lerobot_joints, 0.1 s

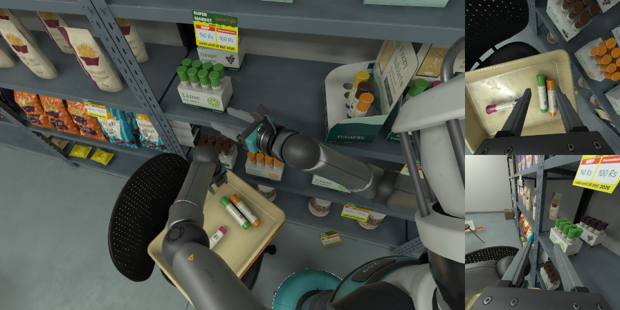R joints 33 9 -43 119 -6 -70 -147, 512 52 1100, 90 33 -27, 34 -94 0, 47. L joints 62 20 -84 53 -111 66 47, 511 124 777, 8 -3 -100, 21 -98 5, 47. Torso joints 291. Camera 105 174 1600, 51 -15 -85, -46 -88 -11
{"right_j1.pos": 32.6, "right_j2.pos": 9.4, "right_j3.pos": -42.9, "right_j4.pos": 119.1, "right_j5.pos": -5.7, "right_j6.pos": -70.2, "right_j7.pos": -147.2, "right_grip.pos": 59, "left_j1.pos": 61.5, "left_j2.pos": 20.1, "left_j3.pos": -84.0, "left_j4.pos": 52.9, "left_j5.pos": -110.6, "left_j6.pos": 65.9, "left_j7.pos": 47.4, "left_grip.pos": 59, "t1.pos": 290.8}

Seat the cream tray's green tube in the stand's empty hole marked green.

{"right_j1.pos": 33.1, "right_j2.pos": 9.3, "right_j3.pos": -42.7, "right_j4.pos": 119.3, "right_j5.pos": -5.4, "right_j6.pos": -70.9, "right_j7.pos": -147.3, "right_grip.pos": 59, "left_j1.pos": 61.9, "left_j2.pos": 20.6, "left_j3.pos": -84.0, "left_j4.pos": 54.0, "left_j5.pos": -110.6, "left_j6.pos": 66.4, "left_j7.pos": 47.9, "left_grip.pos": 59, "t1.pos": 266.8}
